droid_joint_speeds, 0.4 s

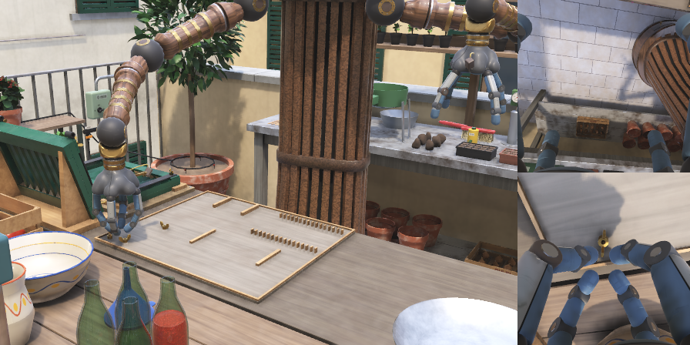R joints 38 70 -104 56 81 -67 3, 806 -355 63, 0 0 -100, 94 34 0, 26, tips 0 -23 179, 23 0 179, 0 23 179, -23 0 179. L joints 105 82 -83 130 88 -101 154, 396 551 403, 0 0 -100, 63 -77 0, 195, tips 0 110 179, 110 0 179, 0 -110 179, -110 0 179. Torso joints 554. Base. Camera 2086 582 728, -89 -35 -31, -37 93 1

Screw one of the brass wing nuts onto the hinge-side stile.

[0.06, -0.04, -0.05, 0.13, -0.08, 0.05, -0.09, 0.87, 0.000, 0.000, 0.000, 0.000, 0.000, 0.000, 0.000, 0.000, 0.000, 0.000, 0.000, 0.000, 0.00, 0.00, 0.00, -0.01, 0.00, 0.00, 0.00, 0.00, 0.000, 0.000, 0.000, 0.000, 0.000, 0.000, 0.000, 0.000, 0.000, 0.000, 0.000, 0.000, 0.000, 0.000, 0.000, 0.000]
